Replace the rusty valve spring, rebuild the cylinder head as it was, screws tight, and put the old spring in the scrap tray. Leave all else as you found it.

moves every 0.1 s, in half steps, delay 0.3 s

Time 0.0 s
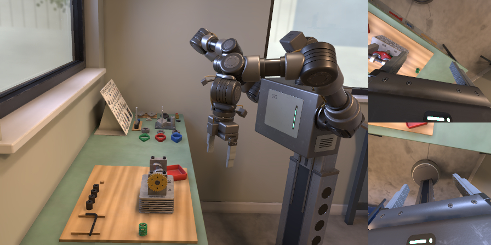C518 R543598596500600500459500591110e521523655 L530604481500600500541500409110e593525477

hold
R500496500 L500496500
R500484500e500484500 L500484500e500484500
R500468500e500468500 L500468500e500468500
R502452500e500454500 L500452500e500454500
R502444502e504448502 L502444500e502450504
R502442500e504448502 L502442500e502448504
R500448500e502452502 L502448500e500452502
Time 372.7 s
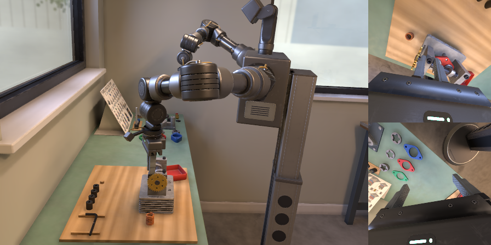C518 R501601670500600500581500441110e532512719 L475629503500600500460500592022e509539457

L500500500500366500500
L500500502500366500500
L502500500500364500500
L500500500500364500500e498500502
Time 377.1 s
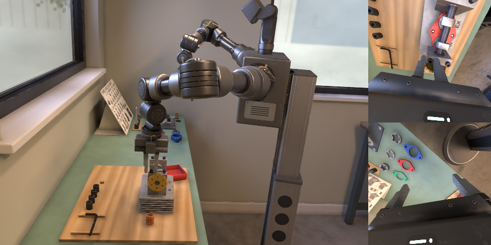C518 R501601670500600500581500441110e532512719 L475629503500600500599500513022e508538457

L500500500500366500500e500500500
L500500500500364500500
L500500500500364500500
L500500500500366500500
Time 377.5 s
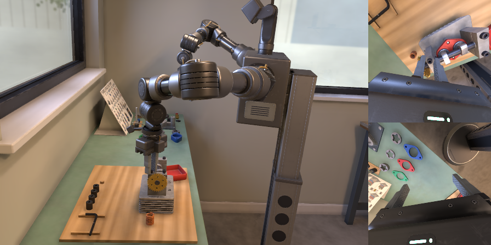C518 R501601670500600500581500441110e532512719 L475629503500600500552500585022e508539457

L500500500500366500500e500500500
L500500500500364500500
L502500500500364500500
L502498500500364500500
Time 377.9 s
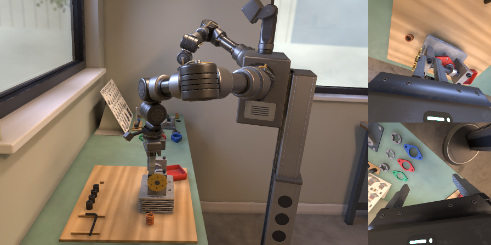C518 R501601670500600500581500441110e532512719 L475629502500600500466500594022e509539457

L500500500500366500500e500496500
L500500500500366500500
L500500500500366500500
L500498500500366500500
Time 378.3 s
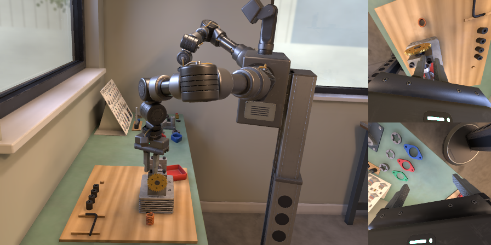C518 R501601670500600500581500441110e532512719 L475629502500600500405500531022e509540457

L500500500502366500500e502502498
L500500500502364500500
L502500500500382500478
L502500500500464500500
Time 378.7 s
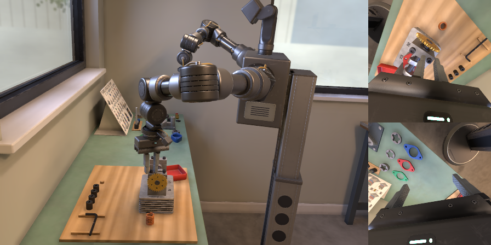C518 R501601670500600500581500441110e532512719 L475629502500600500416499446022e509540457

L500500502500558500500
L500500500500618500500e500492502
L500500500500634500500
L500500500500636500500
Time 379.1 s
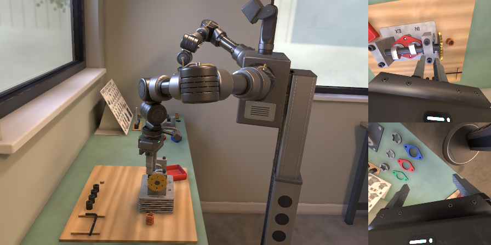C518 R501601670500600500581500441110e532512719 L475629502500600500469500405018e509541457

L498500500500636500500
L498500498500634500500e500494500
L498500498500634500500
L498500498498634502500
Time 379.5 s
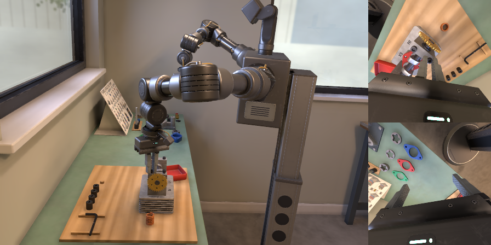C518 R501601670500600500581500441110e532512719 L475629503500600500409500458012e509540457

L498500498498636502500
L498500500500636502500e500494500
L496500500500636500500
L496500500500634502500
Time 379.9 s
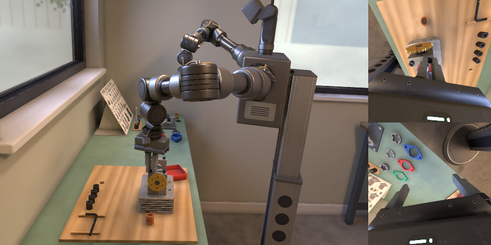C518 R501601670500600500581500441110e532512719 L475629503500600500410500544012e509540457

L496500500500634502500e502496498
L496500500500636502500
L496500500500636500500
L496500500500634500500e498496502
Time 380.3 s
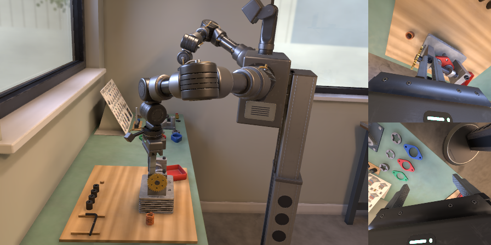C518 R501601670500600500581500441110e532512719 L475629502500600500479500598012e508539457

L496500502500634500500
L496500502500634502500
L498500502502636502500e504496498
L498500502502636500500
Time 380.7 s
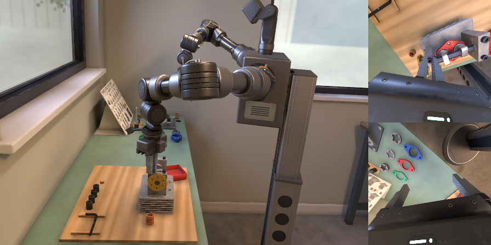C518 R501601670500600500581500441110e532512719 L475629502500600500563500577012e508538457

L498500502500634500500
L498500502500634500500e498494502
L498500502500628500500
L498500502500586500500
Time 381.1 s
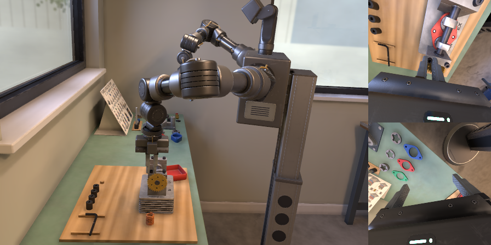C518 R501601670500600500581500441110e532512719 L475629502500600500600500498012e508538457

hold
hold
hold
L500500502500450500510
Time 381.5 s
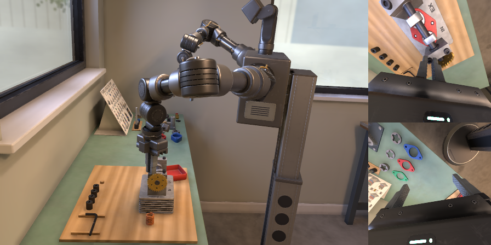C518 R501601670500600500581500441110e532512719 L475629502500600500569500427012e508537458

L500500502500400500509
L500500500500368500500e502500498
L500500500500366500500
L500500500500366500500
